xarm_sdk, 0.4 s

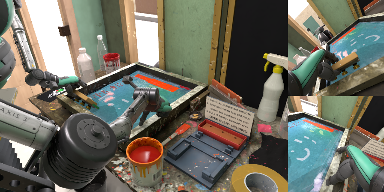R 485 114 85, -17 35 -92, 88 48 2, 96, tips 15 -12 123, 23 106 124, 6 106 125, -10 40 66, -22 39 60. L 235 387 88, 31 11 -95, -84 -44 -32, 14, tips 15 -33 123, 25 -61 125, 7 -63 124, -10 -43 56, -22 -42 51. Base. Camera 277 -567 597, 22 83 -51, 95 -30 -7
right.set_servo_cartesian([485.5, 114.1, 84.8, 178.9, -22.6, 118.8])
right.set_gripper_position(850)
right.move_thumb(15.3, -11.8, 122.9)
right.move_index(23.4, 105.8, 124.2)
right.move_middle(6.3, 106.3, 125.3)
right.move_ring(-9.8, 39.8, 66.5)
right.move_little(-21.5, 38.8, 59.7)
left.set_servo_cartesian([235.0, 386.6, 87.7, -161.1, -2.6, -63.2])
left.set_gripper_position(121)
left.move_thumb(15.3, -33.3, 123.3)
left.move_index(25.2, -61.2, 125.2)
left.move_middle(6.9, -62.7, 123.9)
left.move_ring(-10.0, -43.4, 55.9)
left.move_little(-22.1, -42.3, 50.8)
base.move(0.0, 0.0, 0.0)

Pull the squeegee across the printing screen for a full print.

right.set_servo_cartesian([483.9, 112.8, 75.7, 181.2, -22.4, 117.8])
right.move_thumb(15.3, -11.8, 122.8)
right.move_index(23.3, 106.0, 124.5)
right.move_middle(2.3, 104.6, 126.8)
right.move_little(-21.3, 38.8, 59.7)
left.set_servo_cartesian([226.9, 385.3, 75.0, -164.5, -2.1, -63.2])
left.set_gripper_position(0)
left.move_thumb(22.6, -79.7, 93.5)
left.move_index(18.7, -33.8, 112.3)
left.move_middle(4.9, -36.2, 111.7)
left.move_ring(-10.2, -42.7, 55.8)
left.move_little(-21.6, -41.9, 51.1)
base.move(0.1, 0.1, 0.0)
